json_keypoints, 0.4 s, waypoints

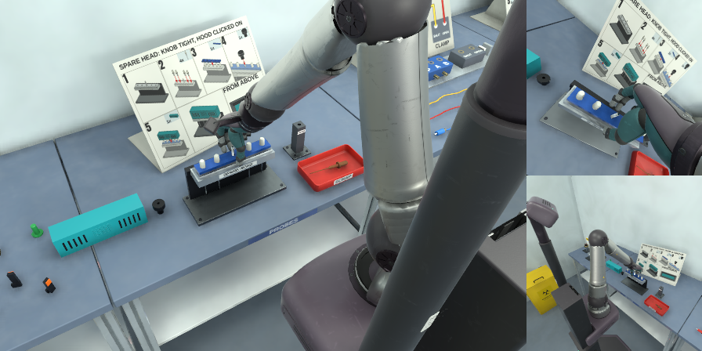R 500 80 1001, -1 3 -100, 100 3 -1, 42, tips 14 18 124, 24 75 125, 6 75 125, -10 41 62, -21 40 56. Base. Camera -160 380 1657, 61 -35 -71, -49 -87 1
{"arm": {"points": [501.1, 77.1, 1120.8, 468.5, 79.6, 1001.2, 530.6, 81.2, 1000.5], "thumb": [14.2, 18.3, 124.4], "index": [23.9, 75.4, 125.3], "middle": [6.0, 75.4, 125.2], "ring": [-9.9, 41.0, 61.6], "little": [-21.4, 39.7, 55.5]}, "base": [0.0, 0.0, 0.000]}

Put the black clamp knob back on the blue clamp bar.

{"arm": {"points": [501.2, 76.5, 1128.6, 468.4, 79.0, 1009.0, 530.8, 80.6, 1008.2], "thumb": [15.2, 18.4, 124.4], "index": [23.8, 75.7, 125.3], "middle": [5.9, 75.7, 125.2], "ring": [-9.9, 40.9, 64.4], "little": [-21.5, 39.4, 58.2]}}
